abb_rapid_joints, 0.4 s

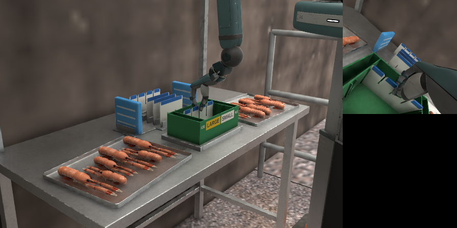R joints 56 72 115 -46 2, 319 -362 104, 3 -2 -100, 53 -85 3, 2, tips 15 39 125, 24 55 126, 6 56 125. Torso joints 964. Base. Camera 787 887 522, -26 -91 -32, -96 28 0
MoveAbsJ [56.5,72.4,115.3,-46.5,1.8], vmax, fine, tool0;
g_MoveTo 2.2;
Set_thumb [15.3,38.7,124.5];
Set_index [23.7,55.4,125.8];
Set_middle [6.5,56.3,125.2];
Set_torso [964.5];
Set_base [0.0,0.0,0.0];

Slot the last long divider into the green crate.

MoveAbsJ [56.5,72.5,115.2,-46.5,1.7], vmax, fine, tool0;
g_MoveTo 13.9;
Set_thumb [15.3,32.7,124.6];
Set_index [23.7,61.4,125.8];
Set_middle [6.5,60.9,125.2];
